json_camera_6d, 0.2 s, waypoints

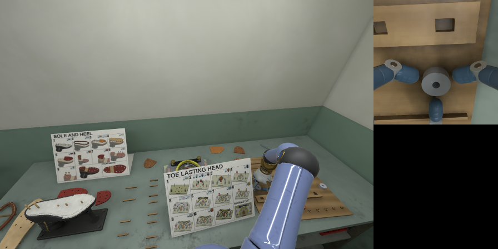R 413 367 872, -1 84 55, -89 -26 38, 45, tips 0 -30 132, 26 15 133, -27 15 133. Base. Camera 806, 0 -83 -56
{"arm": {"position": [0.413, 0.367, 0.872], "rotation": [-0.458, 0.486, -0.744, -0.889, -0.258, 0.379], "gripper": 0.045, "thumb": [0.000, -0.030, 0.132], "index": [0.026, 0.015, 0.133], "middle": [-0.027, 0.015, 0.133]}, "base": [0.000, 0.000, 0.000]}

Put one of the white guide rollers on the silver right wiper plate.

{"arm": {"position": [0.413, 0.367, 0.872], "rotation": [-0.459, 0.486, -0.744, -0.888, -0.258, 0.379], "gripper": 0.039, "thumb": [0.000, -0.027, 0.132], "index": [0.021, 0.012, 0.133], "middle": [-0.022, 0.012, 0.133]}, "base": [0.000, 0.000, 0.000]}
